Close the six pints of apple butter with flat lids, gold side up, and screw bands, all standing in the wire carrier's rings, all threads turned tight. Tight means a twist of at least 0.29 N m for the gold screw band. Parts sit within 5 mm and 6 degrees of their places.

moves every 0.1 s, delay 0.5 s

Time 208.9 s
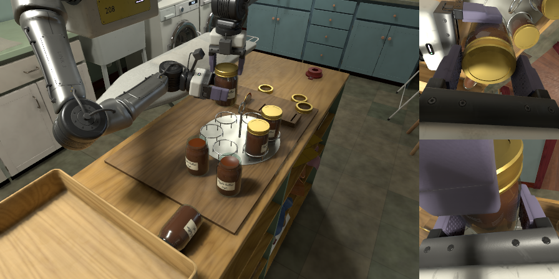C539 R511607447598515485485500401071e420597386 L508592448500600500596500472070e544541521

L501500500500501500507
R501498500500500500500
hold
R500499500 L500500499500498500500
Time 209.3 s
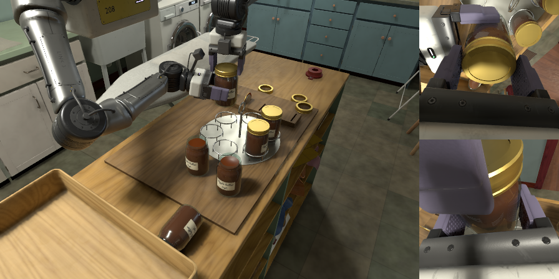C539 R511607447598515486485500401071e420597386 L508592448500600500595500470070e544541521

L500500499500488500500
R500499500500501499500 L500500500500476500500
L500500500500463499500
L500500500500454499500
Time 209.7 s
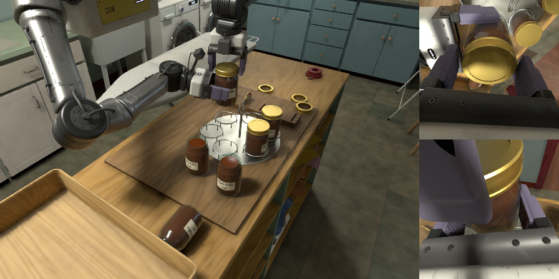C539 R511606447598515486486500401071e421596386 L508592448500600500595500469077e544541521

L500499500500450500500e500502501
L500500500500449500500
L501500500500448500500
L500501500500448500500
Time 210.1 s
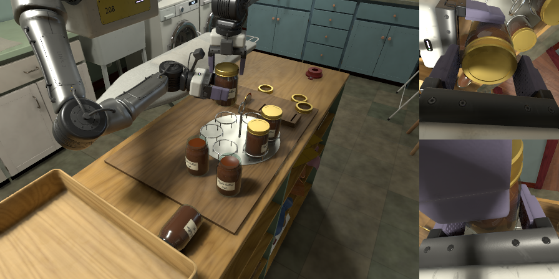C539 R511606447598515485485500401071e421597386 L508592448500600501600500500076e544541521

L500499500500449499500e500501500
L500499499500449499500
L501500499500449500500
L501500500500449500500
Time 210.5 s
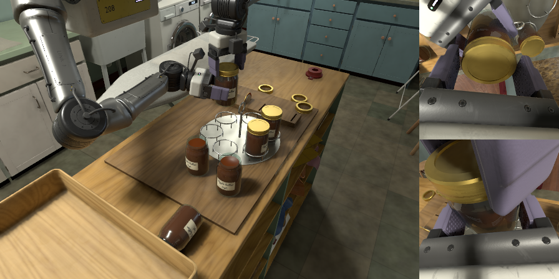C539 R511606447598515485485500401071e420596386 L508592448500600501575500566076e544543521

L500500500500449500500
L500500500500449499500e500502500
L500500500500449499500
L500500500500451500500
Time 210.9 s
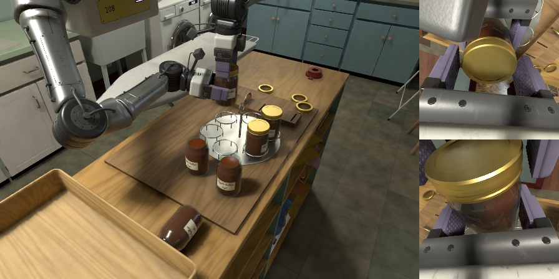C539 R511606447598515485485500401071e420597386 L508592447500600500511500599076e544544521

L500500500500459500500
L501500500500470500500
L500500500500484500500
L500500500500494500500
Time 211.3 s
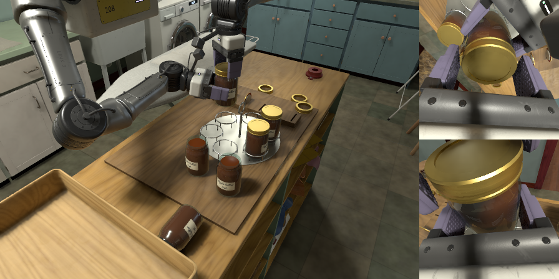C539 R511606447598515485485500401071e421597386 L508592448500600501450500586076e543546521

hold
L500499499500500500480
hold
L501500500
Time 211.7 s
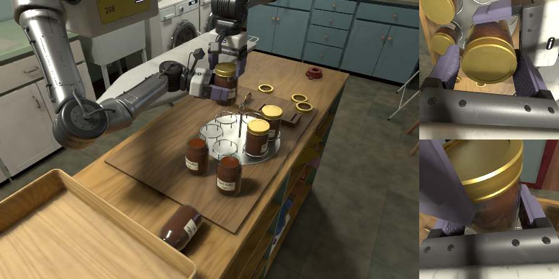C539 R511606447598515485485500401071e421597386 L508592448500600501412500548076e543548521

hold
hold
hold
L500500500500502500500
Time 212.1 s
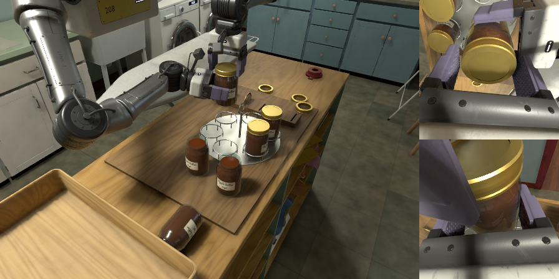C539 R511606447598515485485500401071e421597386 L508592448500600501412500547076e543548521

L500500500500510500500
R500499500500500500500 L500500500500519500500
L500500500500524500500
R500498501500496500500 L500500500500523500500e501493500
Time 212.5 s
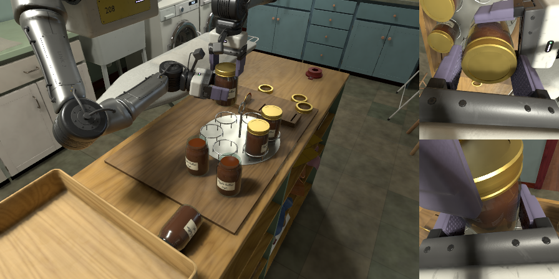C539 R511606447598515485485500401071e421597386 L508592448500600501412500547070e543548521

R501498501500495500500 L500500500500515500500
R501498500
L500500500
hold
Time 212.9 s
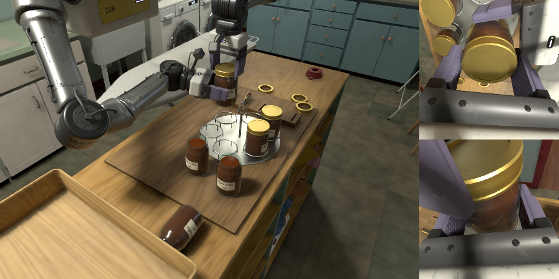C539 R511607447597515482482500402071e421598387 L508592448500600501422500562071e543548521

L500500500500503500500
L500500500500509500500
L500500500500514500500
L500500500500513500500
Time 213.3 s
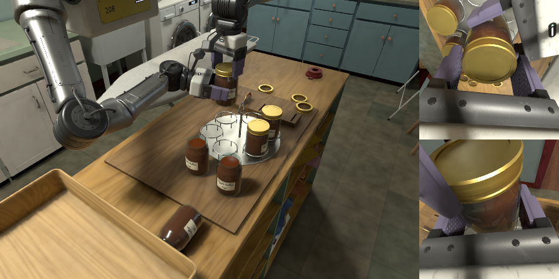C539 R511606447598515484484500401071e421597386 L508592448500600500429500571069e543546521

hold
L499500500500506500500
hold
R501500501500497500516
